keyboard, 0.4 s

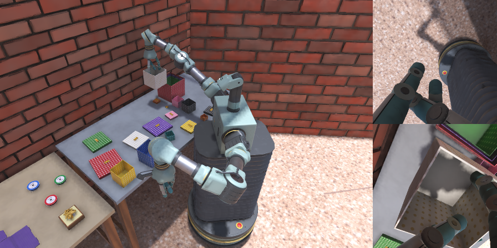R -261 819 1608, 0 100 0, 78 0 -62, 82, tips 0 34 130, 49 29 155, -49 28 155. L -95 851 597, 0 100 0, -75 0 66, 32, tips 0 -34 130, 16 -14 157, -15 -7 155. Base. Camera 1936, 0 64 77, 100 1 0

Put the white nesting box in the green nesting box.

R> d1 w1 z23 L> d1 r1 w1
